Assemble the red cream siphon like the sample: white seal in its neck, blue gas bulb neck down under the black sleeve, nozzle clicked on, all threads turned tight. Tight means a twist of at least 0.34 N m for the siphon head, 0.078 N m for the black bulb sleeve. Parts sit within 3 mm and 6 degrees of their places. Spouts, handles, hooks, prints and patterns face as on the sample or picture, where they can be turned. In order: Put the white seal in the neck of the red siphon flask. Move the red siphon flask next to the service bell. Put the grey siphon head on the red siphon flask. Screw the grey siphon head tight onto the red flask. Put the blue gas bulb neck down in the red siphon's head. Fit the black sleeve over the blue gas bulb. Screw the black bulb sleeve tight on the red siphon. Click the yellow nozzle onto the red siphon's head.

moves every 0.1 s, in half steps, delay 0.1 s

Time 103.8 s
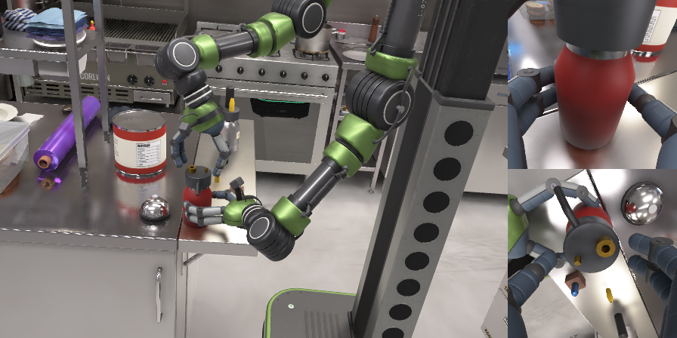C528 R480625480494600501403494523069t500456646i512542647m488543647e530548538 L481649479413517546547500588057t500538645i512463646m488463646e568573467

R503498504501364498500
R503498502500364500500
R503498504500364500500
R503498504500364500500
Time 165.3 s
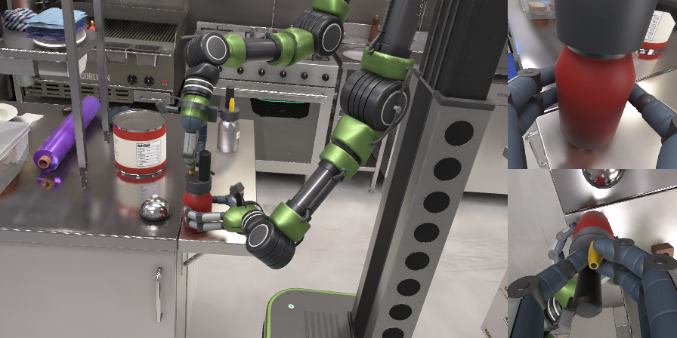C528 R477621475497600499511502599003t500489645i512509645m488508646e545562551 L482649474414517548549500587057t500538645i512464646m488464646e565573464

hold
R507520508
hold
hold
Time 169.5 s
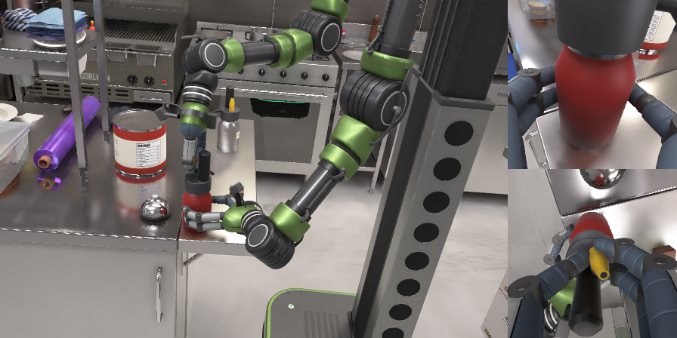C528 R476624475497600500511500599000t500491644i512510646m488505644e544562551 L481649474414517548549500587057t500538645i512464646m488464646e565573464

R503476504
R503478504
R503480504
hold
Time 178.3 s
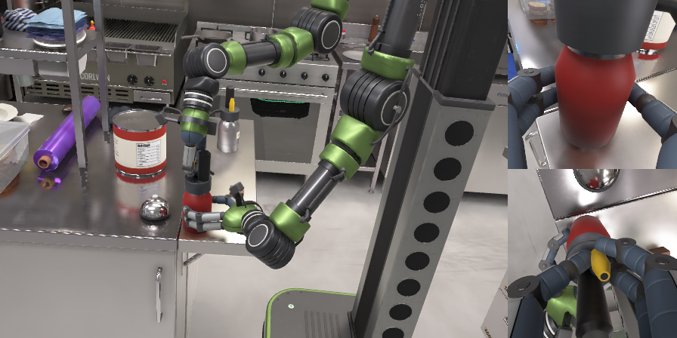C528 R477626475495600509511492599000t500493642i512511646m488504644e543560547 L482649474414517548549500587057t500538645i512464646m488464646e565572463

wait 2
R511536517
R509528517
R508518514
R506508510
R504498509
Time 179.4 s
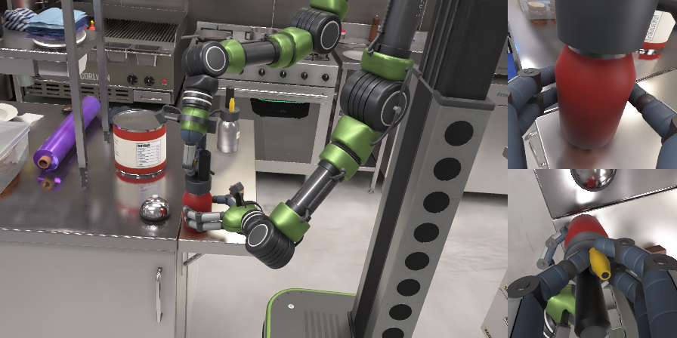C528 R477625476497599510511490599000t500491643i512510646m488504644e543560547 L482649474414517548549500587057t500538645i512464646m488464646e565573464

hold
hold
hold
hold
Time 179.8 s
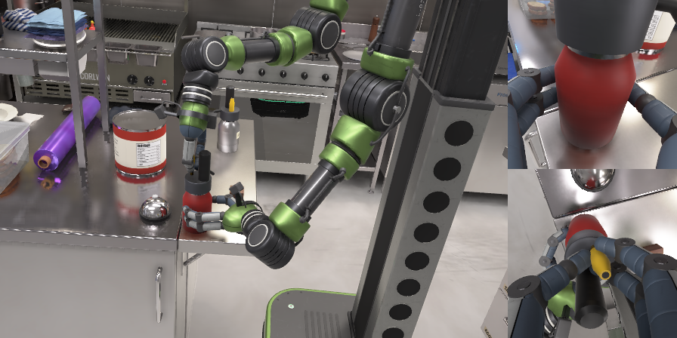C528 R477623476497599510510490599000t500492643i512511647m488504644e543560547 L482649474414517548549500587057t500538645i512464646m488464646e565573464

R502500501504500505500
R503502499507500508500
R504504497509500509500
R505504498507500508500
R504502500506500506500
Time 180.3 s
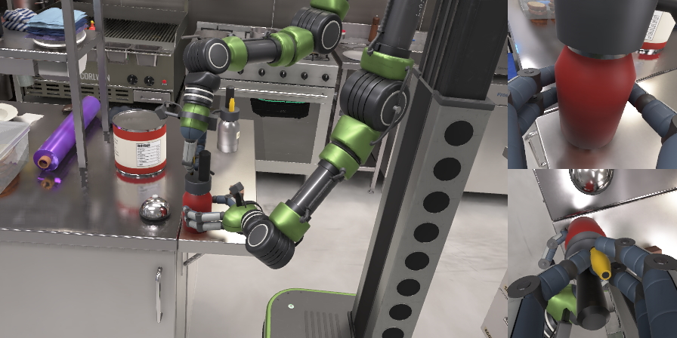C528 R477623475493599513511487599000t500492643i512511647m488504644e543560546 L482649474414517548549500587057t500538645i512464646m488464646e565573464

hold
hold
hold
R503500504
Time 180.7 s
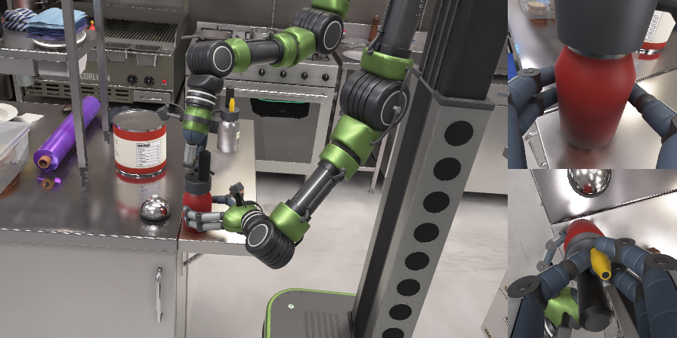C528 R477624475491598516511485598000t500492643i512511647m488504644e544560546 L482649474414517548549500587057t500538645i512464646m488464646e565573464

R503502504
hold
R501504503
R502504501
R502504501
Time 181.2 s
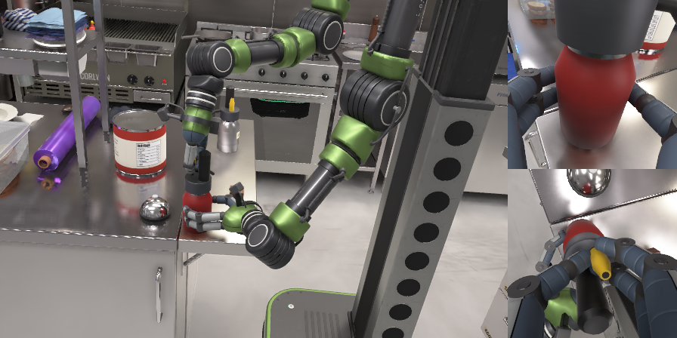C528 R477624475491598516511485598000t500492643i512511647m488504644e544560546 L482649474414517548549500587057t500538645i512464646m488464646e565573464

R503506502
R503508504
R504510505
R504512505
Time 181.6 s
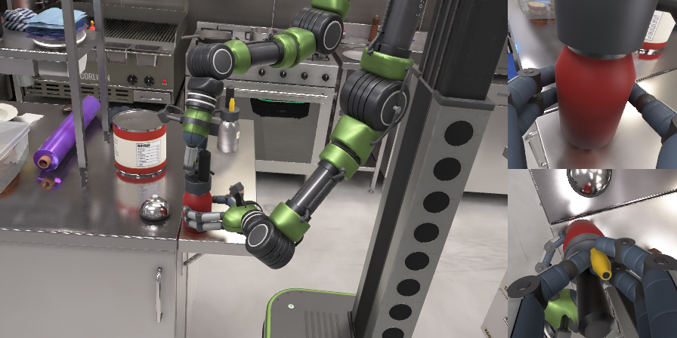C528 R477625475491598516511485598000t500492643i512511646m488504644e544560546 L482649474414517548549500587057t500538645i512464646m488464646e565573464

hold
hold
hold
R505512507
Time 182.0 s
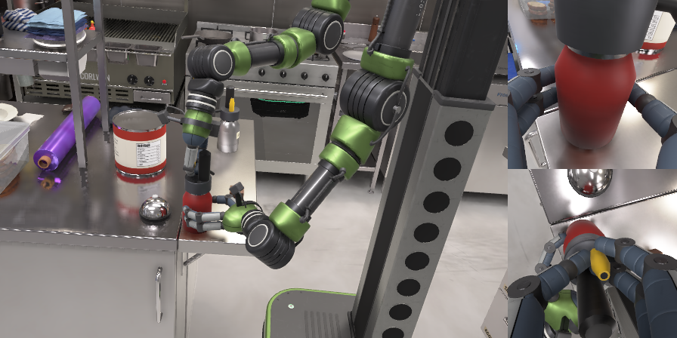C528 R477626475491598516511485598000t500492643i512511646m488504644e544560546 L482649474414517548549500587057t500538645i512464646m488464646e565573464

R505516507
R507520508
R506524510
R508528511
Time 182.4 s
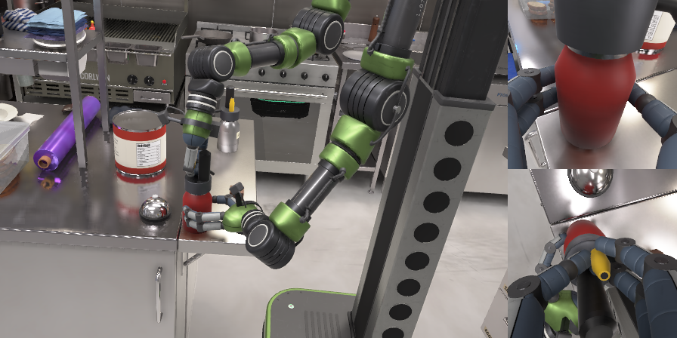C528 R477626475491598515511486598000t500492643i512511646m488504644e544560546 L482649474414517548549500587057t500538645i512464646m488464646e565573464

R508530511
hold
hold
R508528514
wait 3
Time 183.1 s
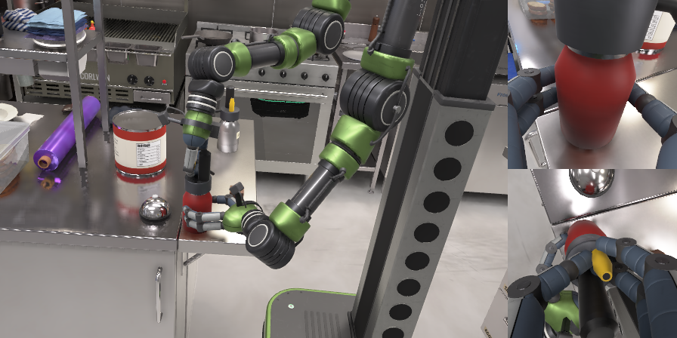C528 R477626475490598515511487598000t500493642i512512647m488505644e544560546 L482649474414517548549500587057t500538645i512464646m488464646e565573464

R508532514
R510536515
R511540517
R511542517
R513546518
R513548518
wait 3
R513540518
R511534517
R508524514
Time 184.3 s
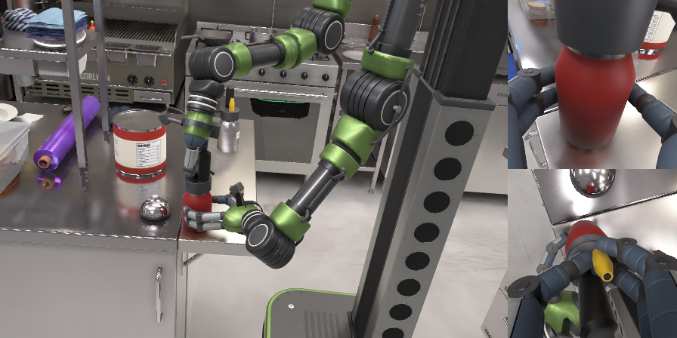C528 R477626475490598514511487599000t500494641i512512646m488505643e544560546 L482649474414517548549500587057t500538645i512464646m488464646e564572463

R507514513
R506502510
R503494506
R502488505
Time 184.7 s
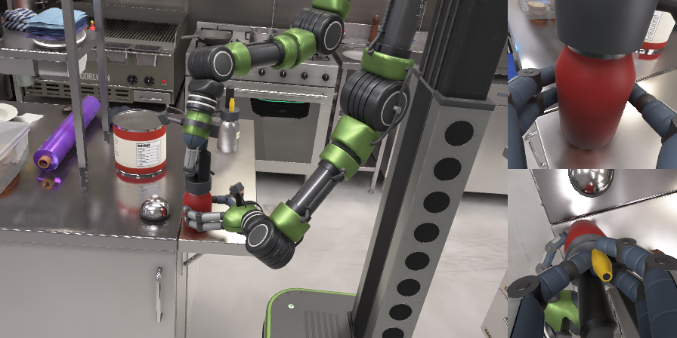C528 R477626475491598515511486598000t500493642i512511646m488504644e544560546 L482649474414517548549500587057t500538645i512464646m488464646e565573464

R501482503
hold
R502490501
hold
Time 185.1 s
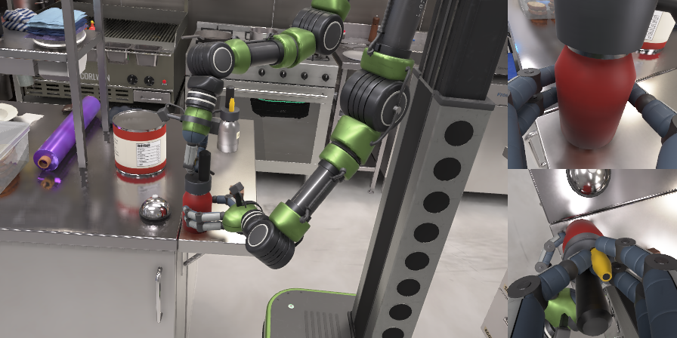C528 R477624476491598516511485598000t500493643i512511647m488504644e544560546 L482649474414517548549500587057t500538645i512464646m488464646e565573464

hold
hold
hold
R501482503
R500468509
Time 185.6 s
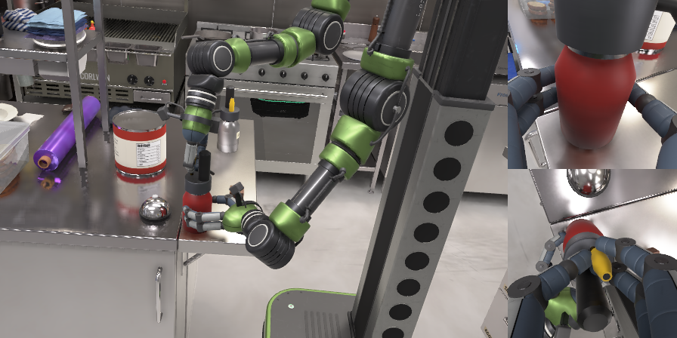C528 R477624475491598516511485598000t500493643i512511647m488504644e544560546 L482649474414517548549500587057t500538645i512464646m488464646e565573464

R493468537498500499500
R490488572
R493520599
R501546610498498499500
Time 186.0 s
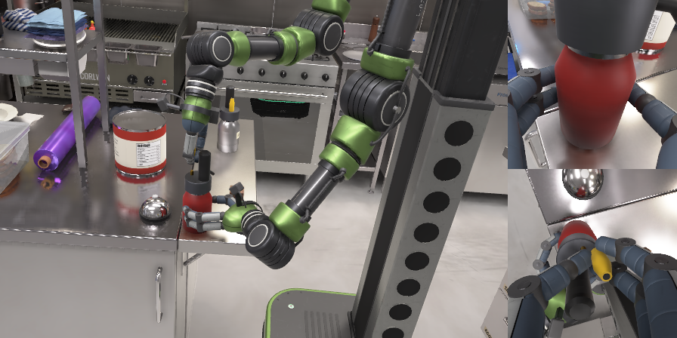C528 R476620480492598515511486598000t500493643i512511647m488504644e545561549 L482649474414517548549500587057t500538645i512464646m488464646e565573464

R514568611
R521580606
R531588597
R534592592500500500500
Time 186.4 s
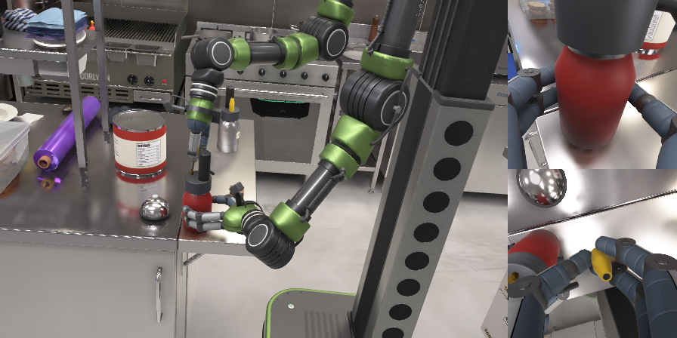C528 R477629498492599514510487599000t500493643i512511647m488504644e551567560 L482649474414517548549500587057t500538645i512464646m488464646e565573464

R536596584
R533598576501500498500
R527590563
R519578549
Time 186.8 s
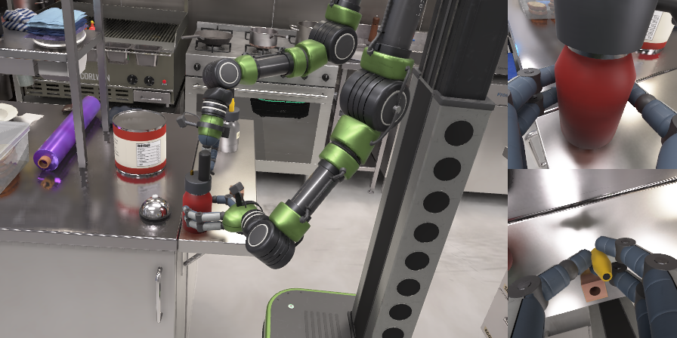C528 R482645512492599514510487599000t500493643i512511647m488504644e559571568 L482649474414517548549500587057t500538645i512464646m488464646e565573464

R511560534
R508544523
R505530512
R503522506
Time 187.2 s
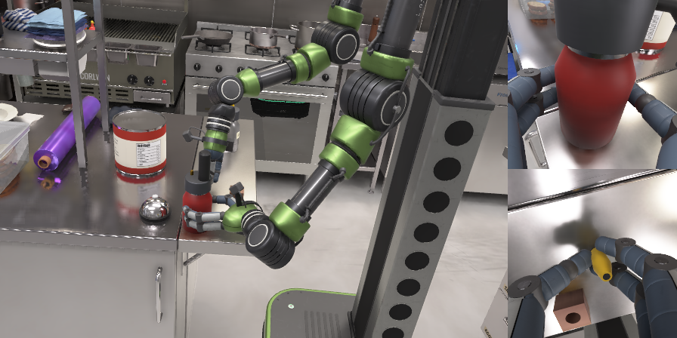C528 R485656519493599515510486599000t500493643i512511647m488504644e560571570 L482649474414517548549500587057t500538645i512464646m488464646e565573464

R502514501
R502508501
hold
R502502501498500499500
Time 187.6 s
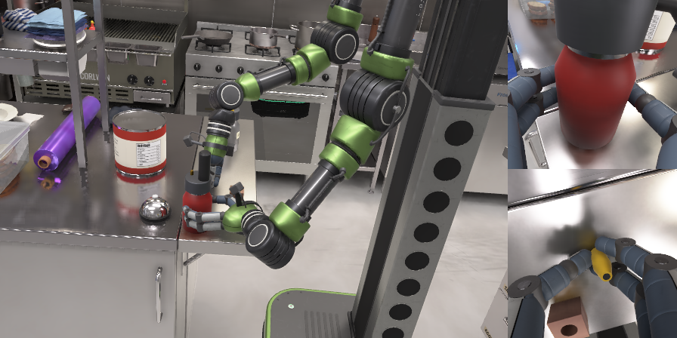C528 R485659519493599515510486599000t500493643i512511647m488504644e560571570 L482649474414517548549500587057t500538645i512464646m488464646e565573464

hold
hold
hold
R502498501t500507497i500492497m500498499
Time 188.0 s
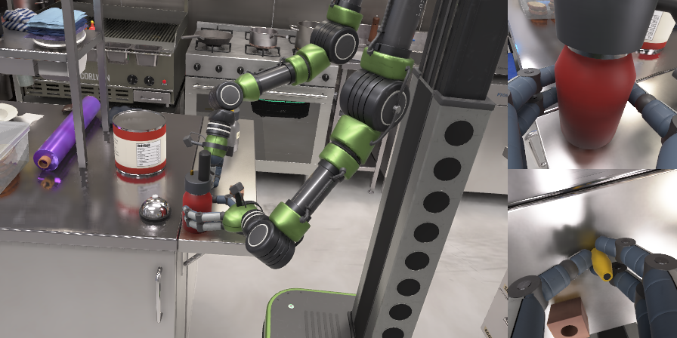C528 R485659519493599514510487599000t500493643i512511647m488504644e560571570 L482649474414517548549500587057t500538645i512464646m488464646e565573464

Rt500504499i500494498m500500499
Rt500503499i500495498m500502500 Lt500474495i500521495m500520496
Rt500501500i500496499m500502501
Ri500497499m500503501
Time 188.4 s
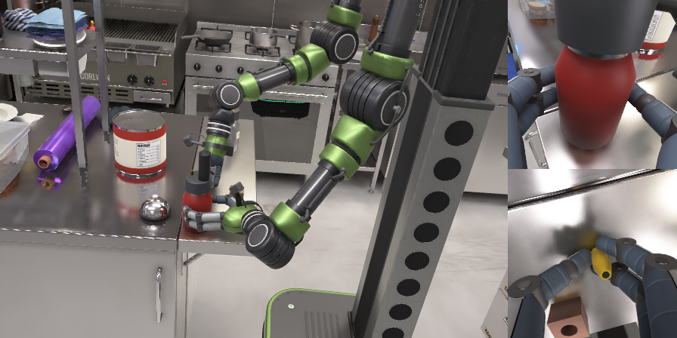C528 R485659519493599514510487599000t500492643i512512647m488505644e560571570 L482649474414517548549500587057t500538645i512464646m488464646e565573464

Rt500500501
Rt500499501i500497499m500503501
hold
Rt500498501
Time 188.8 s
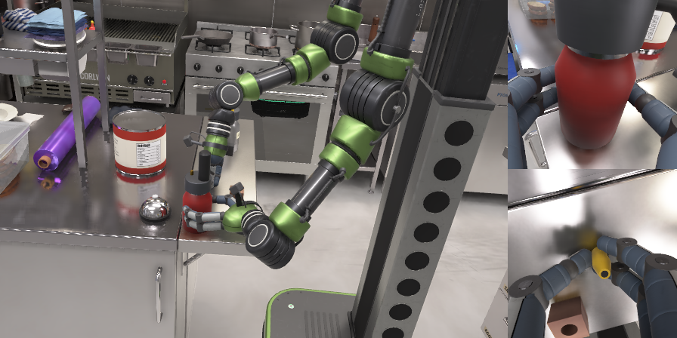C528 R485659519493599514510487599000t500492644i512513648m488506645e560571570 L482649474414517548549500587057t500538645i512464646m488464646e565573464

Ri500497499
R502500501497500501500t500499500i500498499m500502500
R502498501492500502500t500501500i500499500m500500499
R502498501489500503500t500499500i500501500m500502500
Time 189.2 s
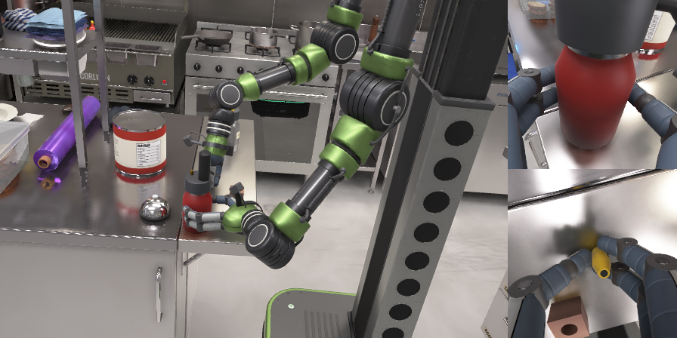C528 R485659519493599513510487599001t500492644i512514648m488506644e560571570 L482649474414517548549500587057t500538645i512464646m488464646e565573464

R501498503488500500500t500497500i500503500m500504501
R499498502491500500500t500495500i500504499m500505501
R501498503494502499500t500493501i500504499m500508502
Rt500494501i500502499m500510502
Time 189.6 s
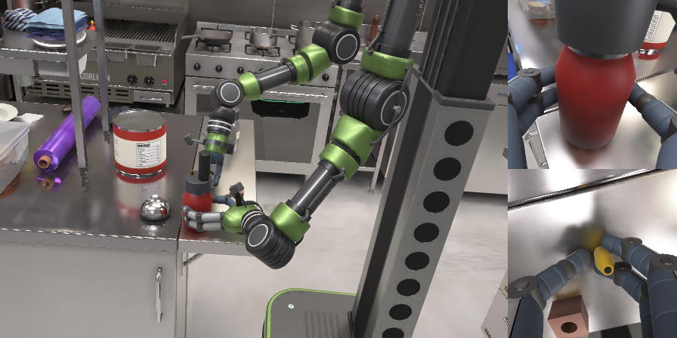C528 R485659519493599507510493599008t500488644i512518648m488509644e561571571 L482649474414517548549500587057t500538645i512464646m488464646e565573464

R502498501497500501500t500495501i500500499m500511503
Ri500498498m500510502
Ri500496498m500508502
Ri500495498m500506501
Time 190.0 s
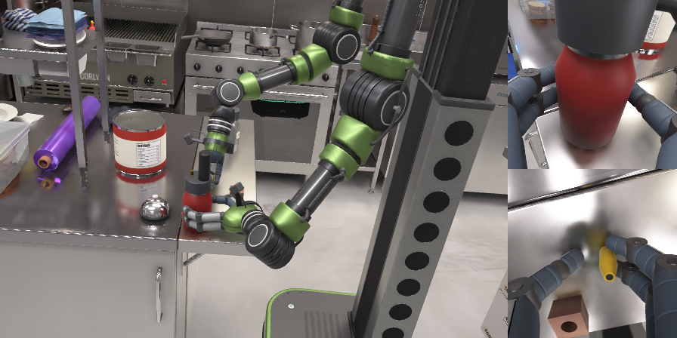C528 R485659519493600506510495599019t500483645i512520647m488518646e562571572 L482649474414517548549500587057t500538645i512464646m488464646e565573464

Rm500504501
Ri500497500m500501501
R502500501496500495500
R501500503491500488500i500500501m500497500
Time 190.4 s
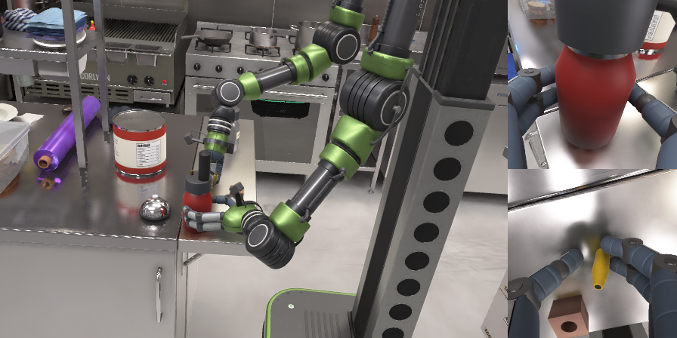C528 R485659519493600506510495599019t500483645i512516646m488523648e562571572 L482649474414517548549500587057t500538645i512464646m488464646e565573464

R498502503484500480500i500501501m500495499
R495502504480500475500m500495499
R495500504482500479500m500495499
R498500503m500496499
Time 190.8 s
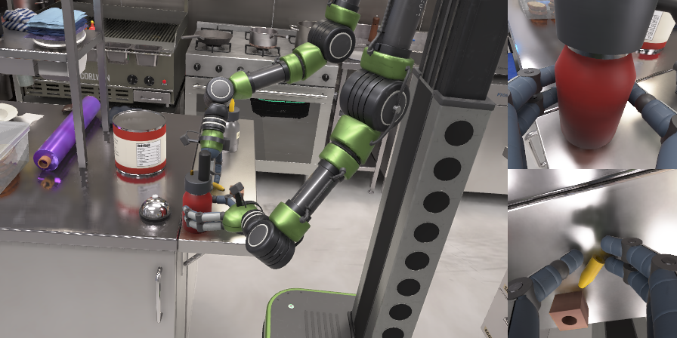C528 R484659520504600497510502599018t500483645i512516646m488518647e558571571 L482649474414517548549500587057t500538645i512464646m488464646e565573464

R501500503494500494500m500498499
Rm500501500
R503502499m500501500
Ri500502500
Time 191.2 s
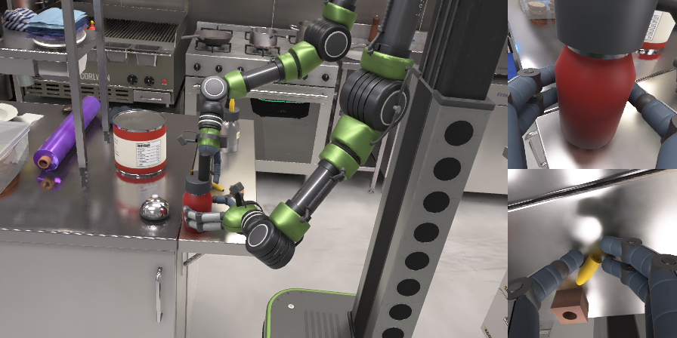C528 R484659520508599493510506599016t500483645i512516646m488516646e555570571 L482649474414517548549500587057t500538645i512464646m488464646e565573464

Ri500502501
R502500501t500497500i500504501m500502500 L500502500t500479496i500517496m500516497
R502484501 Lt500492499i500507499m500506499
R502466501500498500500i500505501 L502500501t500501500i500499500m500499500
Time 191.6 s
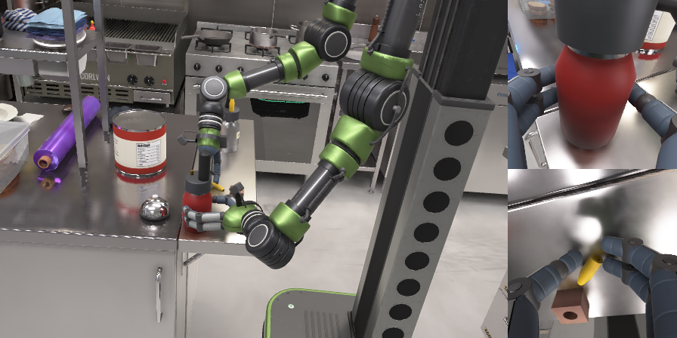C528 R484659520508599493510506599019t500481645i512517646m488518646e555570571 L482649474414517548549500587057t500538645i512464646m488464646e565573464

R500460500500474500500i500502500 L504498500t500502500i500498500m500498500
R501466498499444502500 L506498501t500503500i500497500m500497500
R500474496496418503500i500499500 L506498501500494500500t500503500i500496500m500496500
R501478494495406502500i500499500 L505498503500488500500t500508500i500491500m500491500
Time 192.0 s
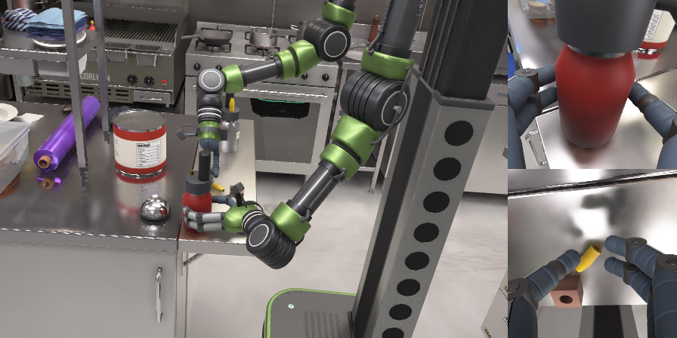C528 R484653520508600495492506600022t500480645i512520647m488519646e555570571 L482649474414517548549500587063t500541645i512461646m488461646e565573464

R502482492493400501500 L504498505500476500500
R505484491494400499500 L505498507499468502500
R508490490494398499500 L505498507499460502500
R510492490495398497500 L505498507499454502500
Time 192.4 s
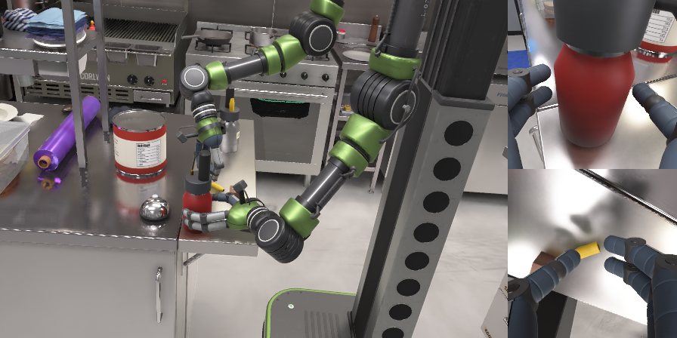C528 R484651518510599496440509580022t500480645i512519647m488519646e544566567 L482649474408518536537500593078t500548645i512453646m488453646e571573468

R512498491497398498500 L503498506500452500500
R515500494497398501500 L503498506500450500500
R515504497498400503500 L503498506500452500500
R516504500497400505500 L503498506500452500500t500497500i500504500m500504500
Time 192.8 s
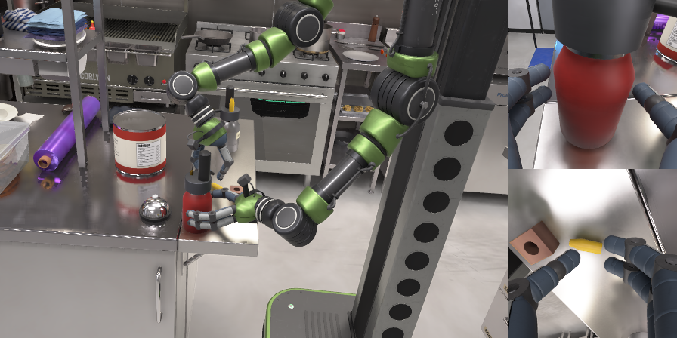C528 R486651517511599501406510533022t500480645i512519647m488519646e533559559 L482649475402518510510500599079t500549645i512453646m488452646e583573475

R518506501496400507500 L503498506500454500500t500488500i500513500m500513500
R518506501495398509500 L505500507500460500500t500488500
R520506502494400510500 L506500506500468500500t500498500i500502500m500502500
R520502502493402508500 L504500505500478500500t500491499i500507500m500507500
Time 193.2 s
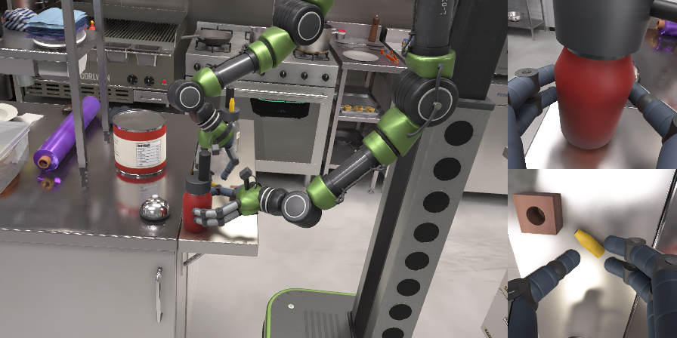C528 R488652517505600503403506476022t500480645i512519647m488519646e532556552 L482649475403518485485500599061t500540646i512462646m488462646e592572473

R519500499494412506500 Lt500482496i500514498m500514498
R515498497495424504500 L502500501t500475494i500519497m500519497
R512498495496444503500
R506498497497460501500 Lt500476494i500521496m500521496
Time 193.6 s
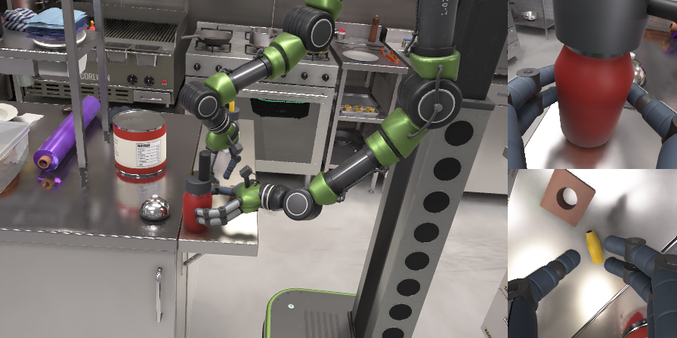C528 R491652516501600501426501433022t500480645i512519647m488519646e539560552 L482649475404518478478500598058t500537645i512463646m488462646e593571471

R504498497
R503500499500490500500
hold
hold
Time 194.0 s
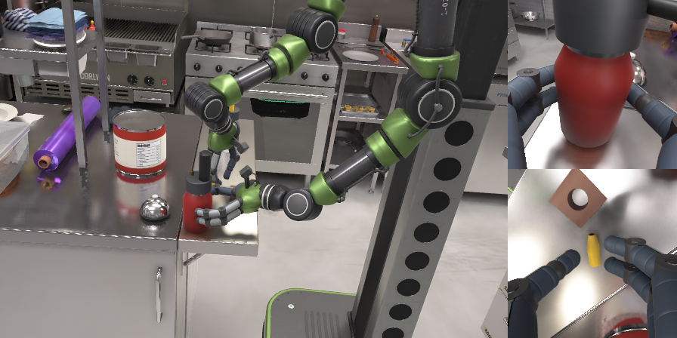C528 R491652516501600500436501423022t500480645i512519647m488519646e541561551 L482649475404518478478500598057t500537645i512463646m488463646e593571471

R502498501
hold
L502498501500504500500t500480496i500517497m500518497
L507496499500512500500t500482497i500515498m500516498
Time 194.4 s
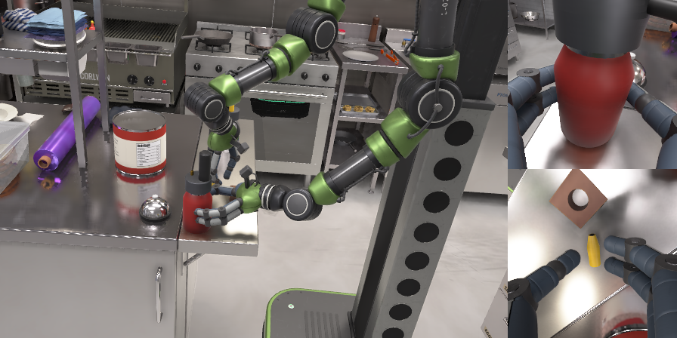C528 R491652516501600500436501423022t500480645i512519647m488519646e541561551 L482649475404518478478500598057t500537645i512463646m488463646e593571471

L510494499499524502500t500484498i500514498m500514498
L515494497499536502500t500486498i500513498m500513498
R502502501498500503500 L518496496500544500500t500486498i500512498m500512498
R502512501494498506500 L518498496500548500500t500487498
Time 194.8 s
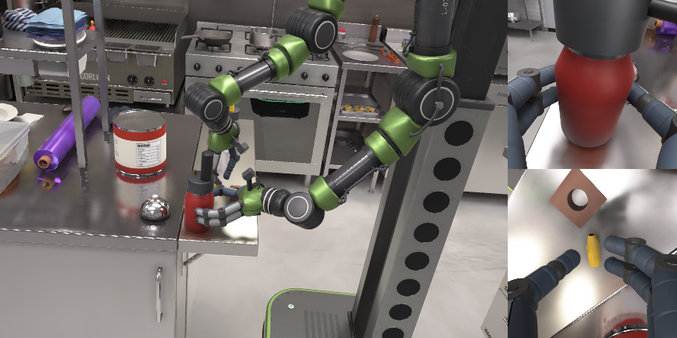C528 R491652516501600500436501423022t500480645i512519647m488519646e541561551 L484649475402517492492500600058t500538645i512463646m488463647e593571474

R502520501492498507500 L520498497500550500500i500511498m500511498
R502528501493498505500 L518498496500550500500i500511499
R502530501495500504500 L519498495500550500500t500488499i500510499
R502528501 L519498495501550498500
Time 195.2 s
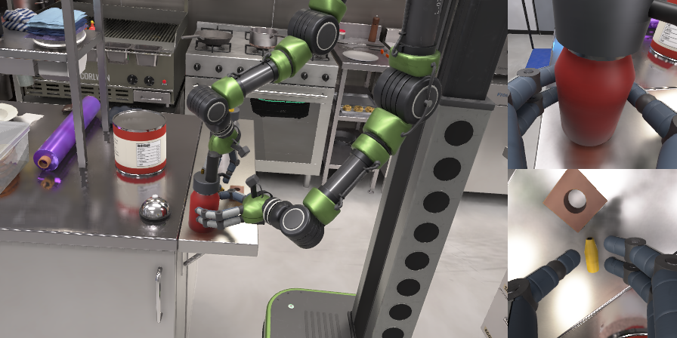C528 R491656516497600497437496423022t500480645i512519647m488519646e543562552 L487649475403517520520500598058t500538645i512463646m488463646e584572477

R502522501499500502500t500504500i500495500m500496500 L517496494500550500500
R502514501 L519498495500550500500m500510499
R502508501t500504500i500495500m500496500 L516498495500550500500
Rt500504500i500495500m500495500 L515498497500546500500
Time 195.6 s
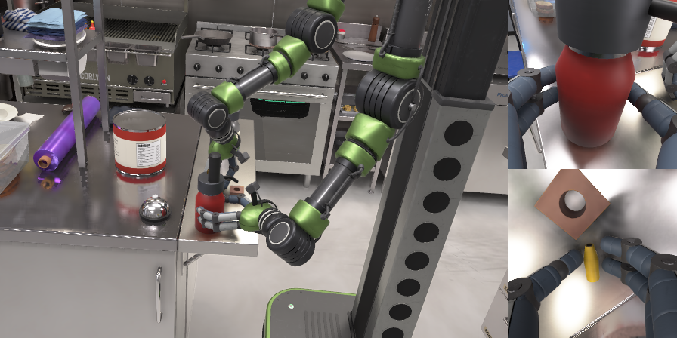C528 R491659516497600496437495423016t500483645i512516647m488516646e541561551 L490649474413517546547500588058t500539646i512463647m488463646e574573470

Rt500504500i500495500 L513500498500540500500
Ri500495500m500495500 L511504497500530500500
Rt500499501i500495500m500501500 L508506498498520499500
Ri500499499m500499499
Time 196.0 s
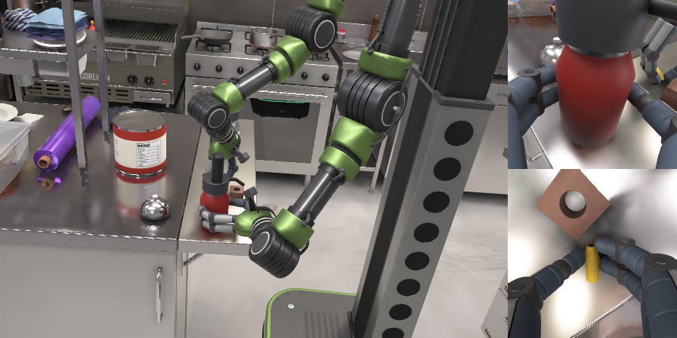C528 R491659516497600496437495423010t500485645i512511647m488513647e541560551 L492649474425517564565500576058t500539646i512463647m488463647e563572461

Rt500504498i500497498m500496498 L504504500498504499500
Rt500508497i500495498m500492498
Rt500511496i500493497m500491497
hold
